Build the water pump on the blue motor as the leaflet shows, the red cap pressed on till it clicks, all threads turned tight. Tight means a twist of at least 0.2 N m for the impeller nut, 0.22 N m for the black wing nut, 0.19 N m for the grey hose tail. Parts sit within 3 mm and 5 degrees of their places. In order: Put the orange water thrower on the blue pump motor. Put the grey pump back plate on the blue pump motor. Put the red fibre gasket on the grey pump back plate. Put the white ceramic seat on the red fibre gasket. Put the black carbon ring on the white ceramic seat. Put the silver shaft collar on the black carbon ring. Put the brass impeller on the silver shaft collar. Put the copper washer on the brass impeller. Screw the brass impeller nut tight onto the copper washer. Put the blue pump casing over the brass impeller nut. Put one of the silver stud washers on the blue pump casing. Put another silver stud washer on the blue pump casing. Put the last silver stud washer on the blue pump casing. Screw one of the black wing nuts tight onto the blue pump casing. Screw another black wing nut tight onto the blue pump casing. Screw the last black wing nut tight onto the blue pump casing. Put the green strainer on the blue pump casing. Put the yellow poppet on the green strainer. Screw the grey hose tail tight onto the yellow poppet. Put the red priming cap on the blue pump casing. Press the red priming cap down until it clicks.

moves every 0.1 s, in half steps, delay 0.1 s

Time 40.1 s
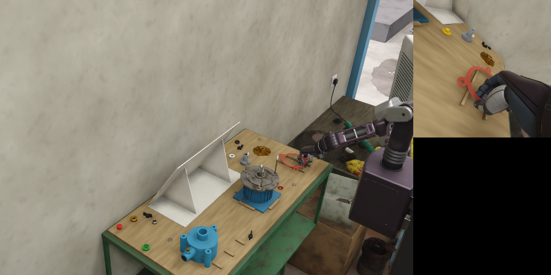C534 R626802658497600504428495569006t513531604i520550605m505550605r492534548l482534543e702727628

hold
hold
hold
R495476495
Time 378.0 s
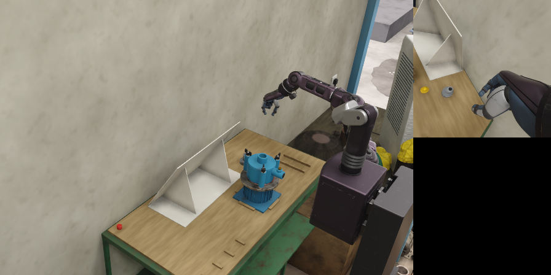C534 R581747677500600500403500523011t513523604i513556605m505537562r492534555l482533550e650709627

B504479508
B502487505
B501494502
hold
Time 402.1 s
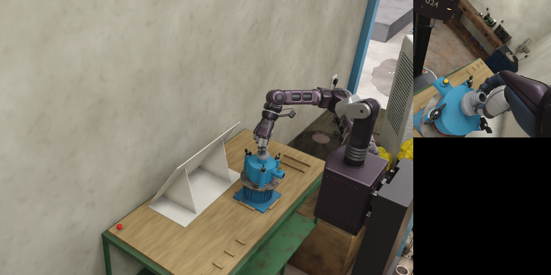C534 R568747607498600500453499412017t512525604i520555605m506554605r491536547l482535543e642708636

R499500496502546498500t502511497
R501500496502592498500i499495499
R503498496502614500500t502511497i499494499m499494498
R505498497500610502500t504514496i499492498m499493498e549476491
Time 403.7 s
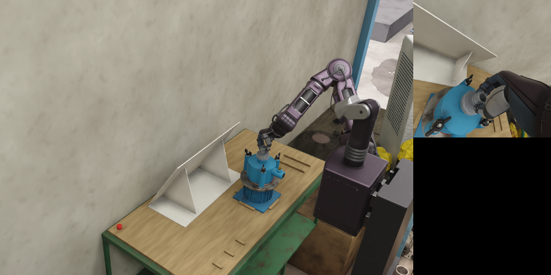C534 R568747606501600501452500588018t511525604i520557605m505554604r491536547l482535543e626668615

R500500500500382500500e612622586
R498500500500386500500i500499500
R496498497500390500500t501498500r500500501l500500501
R497498495500394500500m500501500r500500503
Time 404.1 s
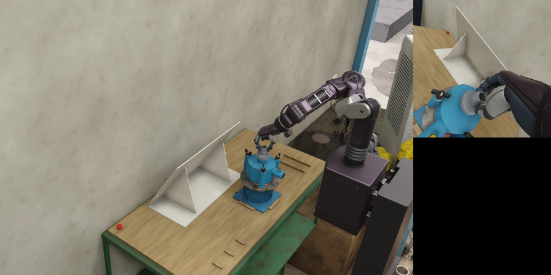C534 R568747606501600501403500526020t511524604i520558605m505556604r491536547l482535543e647687630

R496498497498398502500e523564521
R496500499498396502500l500500501e499580526
R498500502500392500500r500499501
R498500498500386500500l500500501
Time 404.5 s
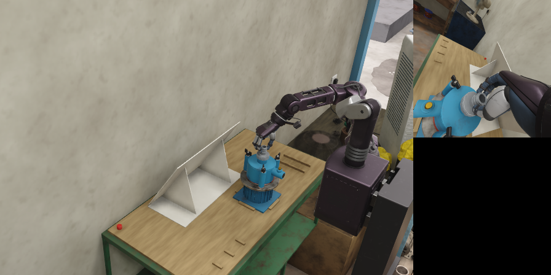C534 R567747606500600500410500457022t511522604i520557605m505557604r491536550l481535544e652699634

R497500493500380500500t501502501m501498501r500498506l501497506
R499500494500380500500t501503501m501497501e416508501
R499500494500384500500t501504501m500496501e412480490
R499498496500452500500t501503500i499498500m500500499r500500501
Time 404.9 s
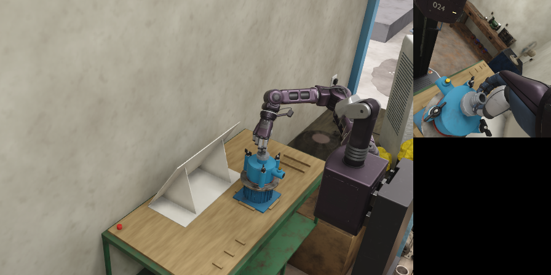C534 R567747606500600500469500405020t512523605i520557605m505555605r491534555l482532550e639705636

R501498496500542498500t501509497i499495499m500498498r500500498l500501499e533480498
R504500499502604500500t500515495i499493498m500496497l501500498
R505498497502618500500t500512496i499495499m500497499r500500497l501501498
R501498494502614502500t504511497i499494499m500496499l501501498
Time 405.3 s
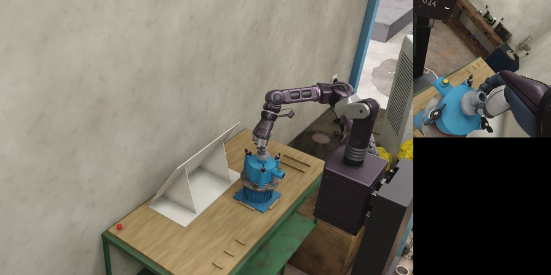C534 R567747607500600500443501418016t510526604i520555605m505554604r491534554l482533549e641701635

R499498496500608502500t506512496i499493498m500494498r500500498l501500498e554466486
R499498496500602502500t507513496r500500498l500500498
R501498496500598500500t506516495i499491498m499492498r500500498l500500498e515466486
R499498494502598500500r500500498l500500498e494494499
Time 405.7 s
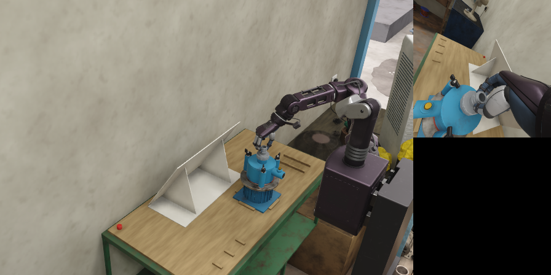C534 R567747607501600500403501477015t511526604i520554605m506553604r491534551l482533546e652695632

R499498496502606500500
R499498496502616500500t506516495i498491497r500501498l500501498
R499498496502620500500e413434474
R499498496502622500500e397400444
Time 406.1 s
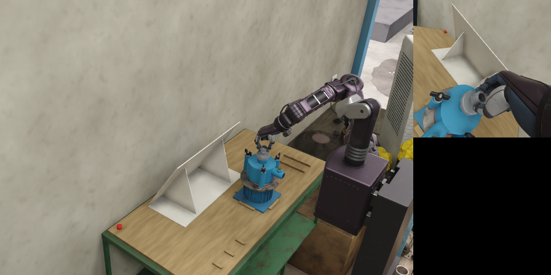C534 R568747607501600499413501549015t512526604i520554605m505552604r492534549l482534544e646691631

R499498496504622501500m500494497r500501498l500501499e387376408
R498498498504614501500t505513496i499493498m500496498r500501499e393380386
R498498500504540501500t502505499i500497500m500498500r499500500e460430431
R498498500502452500500t500499500i500501500m500501500r500499501l500499501e543498510
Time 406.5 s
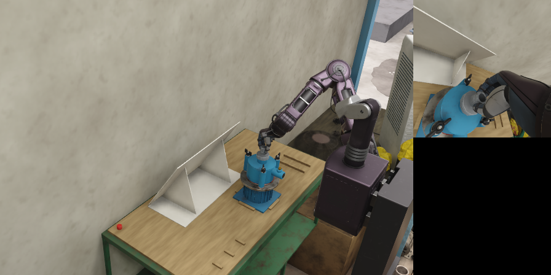C534 R568747606500600500471501596015t512525604i520554605m504552604r492535548l482535543e626670616

R500498500498394500500t500497500i500503500m500503500e601572580
R498500500498380500500e614620599
R496500499500380502500m500502500e608622577
R496500497502382502500t500499500
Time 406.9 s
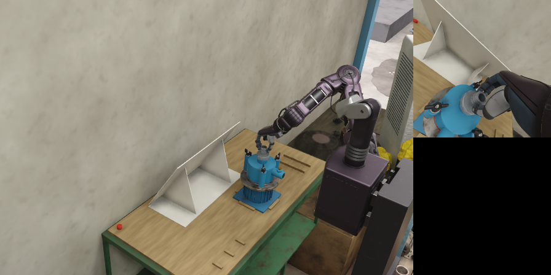C534 R568747607501600499417501556021t512522604i520557605m504555605r492534548l481534544e639679625

R497498493502388502500m500502500r500500503l501499502e561564524
R497498493500394502500m501502500l501498502e535558519
R498498498500396502500r500499503l501499504e510566520
R498500500500394500500r500499503e488568522
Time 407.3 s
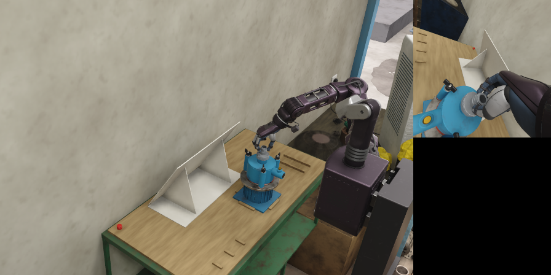C534 R567747606501600500401501485023t512521604i520557605m505557605r492534551l482532546e652695632

R498500498500390500500r500500502
R499500496500384500500r500500502l500500501
R499500494500378502500t501505500i500495500m500496501r500500502l500500502e424514504
R499500494500378502500e413498496
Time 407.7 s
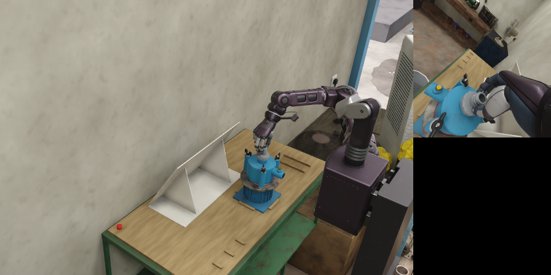C534 R567747606501600500440501420023t512521604i520557605m505557605r492534554l482532548e646705636

R499498496500406502500t500502500m500496500e429474489
R501498496500490500500t500505499i500498499m500499499
R502500498502570498500t500512496i499495498m500498498r500500498l500501498
R504500499502614500500t500518494i499493497m500495497l501500498
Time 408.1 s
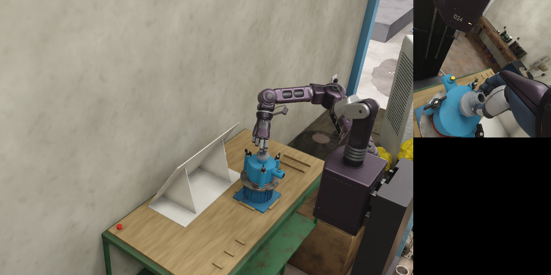C534 R567747606500600500472500404018t513523605i520554605m505553605r492534555l482533550e634702635

R502498498502618500500t502516495i499493498r500500497l501500498e581476493
R499498496500610500500t505515495i499490497m499492497l501500498
R499498496500604502500t506514496r500500498
R499498496502600502500r500500498l500500498
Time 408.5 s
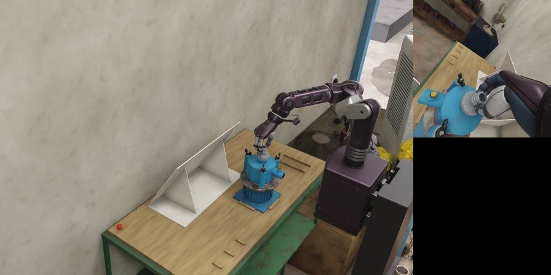C534 R567748606501600500413501451015t510526604i520553605m505553604r492533552l483533547e649699634

R501498496502598500500t506516496m500494498r500500498l500500498e508474491
R501498496500602500500e484492499
R500498498500610500500t507516495r500500498l500501498
R498498498500620500500
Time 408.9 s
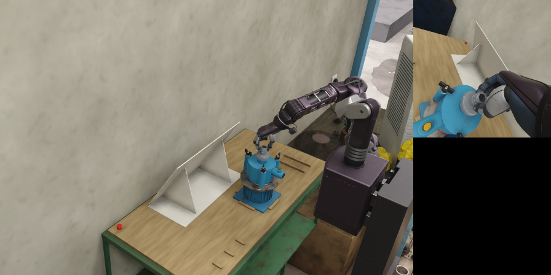C534 R568748606501600500402501518015t510526604i521554605m505553604r492533550l482533545e651694632

R499500496502620500500e403420462
R499500496502620500500r500501499l500501499e391386429
R498498498502624498500e383370395
R498498498502606498500e402396394
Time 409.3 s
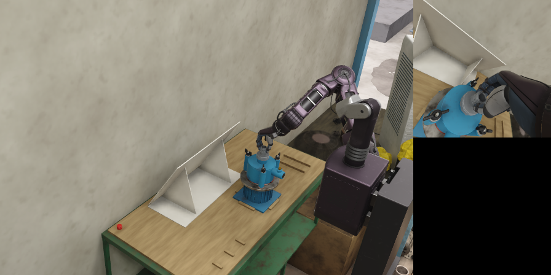C534 R568748606500600499446501584015t511526604i521554605m505552604r492534548l482534543e634680625

R500498500504562499500
R500498502502524500500r499501499
R500498502
hold
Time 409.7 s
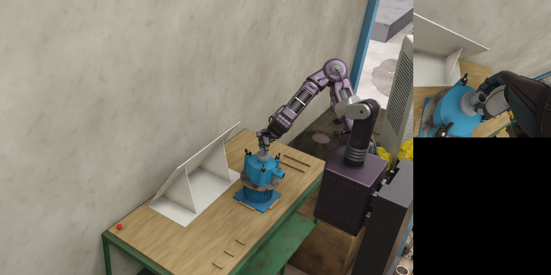C534 R568748606499600500482500598015t512525604i521553605m505552604r492535547l482535543e622667612

R498500498500500500500
hold
hold
Rt506517494i497491497r500501500
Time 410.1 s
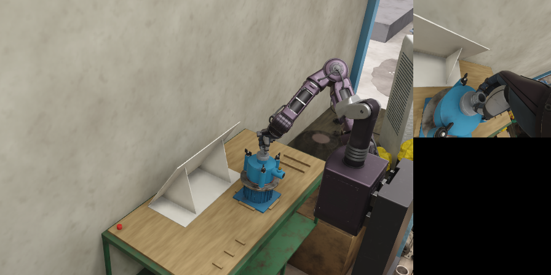C534 R568748606499600500482500598015t512525604i521553605m505551604r491535547l482535543e622667612

hold
hold
hold
hold
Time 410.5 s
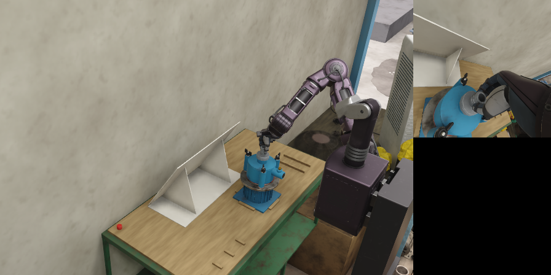C534 R568748606499600500482500598015t513525604i519554605m505551604r491536547l482535543e621667612

hold
R498498500500454498500t503509498i499495499m500498499
R496498499500408498500t500501500i500499500m500499500
R496498499500380500500t500498500i500502500m500502500e610572584
